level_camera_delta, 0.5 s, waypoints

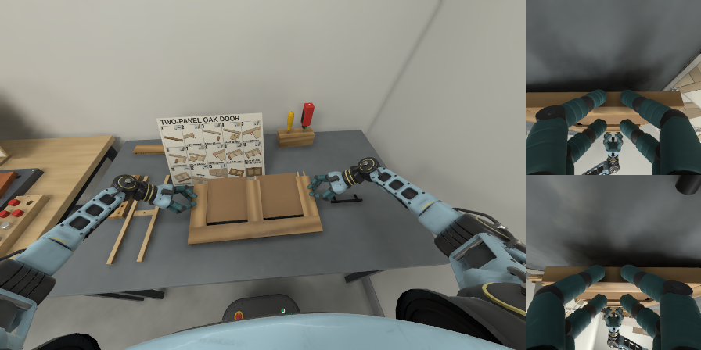R 212 612 404, -72 70 6, 10 19 -98, 16, tips 19 -16 130, 19 16 131, -19 15 131, -19 -15 131. L -286 611 355, 69 70 20, -9 -19 98, 14, tips 18 15 131, 19 -15 131, -19 -15 131, -19 15 131. Base. Camera 666, 0 78 62, 100 0 0

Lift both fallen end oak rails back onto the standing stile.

R494481491513500503484t500511497i500485495m500486495r500514495 L508481492513500500504t499502500i500498501m500500500r500500500 B500500500
